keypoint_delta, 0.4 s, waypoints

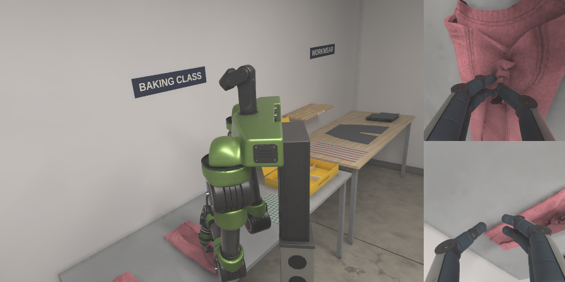R -43 860 1478, -21 98 2, 17 6 -98, 27, tips 0 -23 145, 12 21 147, -12 21 147. L -96 999 1201, 18 94 29, -75 32 -58, 0, tips 0 3 146, 12 -5 146, -12 -4 146. Base. Camera 1040, -3 32 95, 99 10 0

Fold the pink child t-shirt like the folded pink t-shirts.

R499499500500501504502501495t500501500i500500500m500500500 L504501502496502499504499503t500476485i500517491m500518491 B500500500
